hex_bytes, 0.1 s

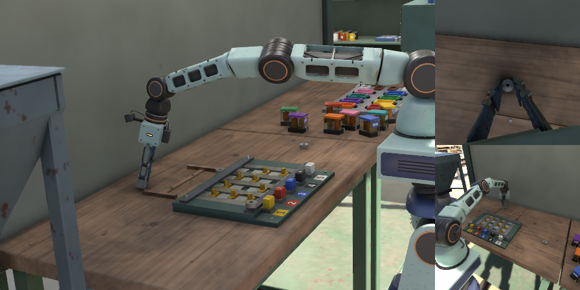R -256 631 1830, -28 96 4, 13 0 99, 29. Base. Camera 1539, -2 28 96, 100 6 0

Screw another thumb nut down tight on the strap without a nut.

8137F478E8098007E5FFF800800800
